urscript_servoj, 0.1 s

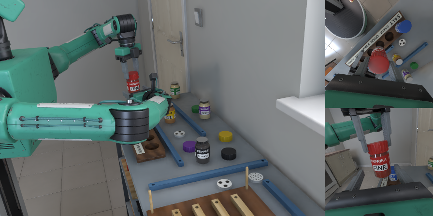R joints 85 4 -104 85 12 42 -111, 435 268 201, -53 85 -1, 85 53 -1, 84. L joints 105 66 -82 127 107 -104 27, 427 296 268, 1 1 -100, 61 79 2, 52. Torso joints 538. Base. Camera 585 -1003 639, -3 92 -38, 100 0 -9
servoj([1.4873, 0.0749, -1.8146, 1.4779, 0.2178, 0.7412, -1.9443]) # right
rq_move(61) # right
servoj([1.8316, 1.1446, -1.4327, 2.2197, 1.8714, -1.8070, 0.4629]) # left
rq_move(133) # left
set_torso([0.538])
set_base([0.000, 0.000, 0.0000])

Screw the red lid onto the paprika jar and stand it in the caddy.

servoj([1.4827, 0.0357, -1.8080, 1.4760, 0.2274, 0.6966, -1.9497]) # right
servoj([1.8516, 1.0954, -1.4558, 2.2172, 1.8803, -1.7818, 0.6840]) # left
rq_move(156) # left
set_torso([0.537])
set_base([0.000, 0.000, 0.0004])
